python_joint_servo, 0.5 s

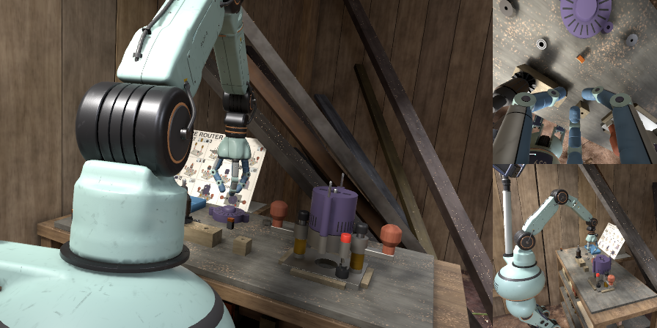R joints 4 33 93 1 46 97, 521 -37 153, 0 0 -100, -20 -98 0, 29, tips 0 -24 146, 18 10 145, -19 11 145. Torso joints 277. Base. Camera -511 -214 422, 97 13 -18, 15 -98 9
arm.servo_j([0.070, 0.584, 1.628, 0.018, 0.797, 1.690])
arm.gripper.move(0.029)
arm.move_thumb(0.000, -0.024, 0.146)
arm.move_index(0.018, 0.010, 0.145)
arm.move_middle(-0.019, 0.011, 0.145)
torso.move(0.277)
base.move(0.000, 0.000, 0.000)

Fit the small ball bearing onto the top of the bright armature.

arm.servo_j([-0.087, 0.792, 1.439, -0.006, 0.772, 1.860])
arm.gripper.move(0.039)
arm.move_thumb(0.000, -0.027, 0.147)
arm.move_index(0.023, 0.014, 0.147)
arm.move_middle(-0.024, 0.014, 0.146)
